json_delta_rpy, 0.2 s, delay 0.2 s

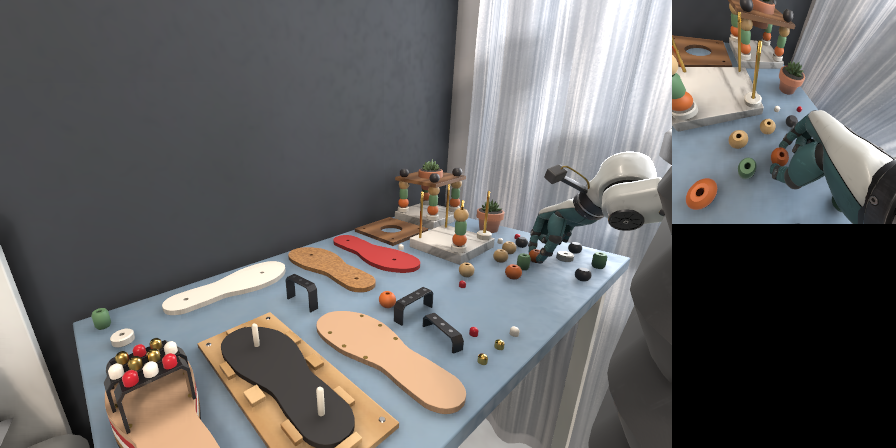R 346 -492 20, 24 20 -95, 64 -77 0, 15, tips 15 23 124, 15 63 125, 6 44 73, -10 40 65, -21 39 59. Base. Camera 133 293 346, 69 -64 -33, -69 -72 -4

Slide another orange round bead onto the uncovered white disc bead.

{"arm": {"position": {"x": 1.3, "y": -0.1, "z": 14.1}, "grip": 0.00, "thumb": {"thumb_x": -0.5, "thumb_y": 1.2, "thumb_z": 0.4}, "middle": {"middle_x": 0.1, "middle_y": 0.2, "middle_z": -2.6}, "ring": {"ring_x": 0.0, "ring_y": 0.0, "ring_z": -1.7}, "little": {"little_x": 0.8, "little_y": 1.1, "little_z": -1.6}}}
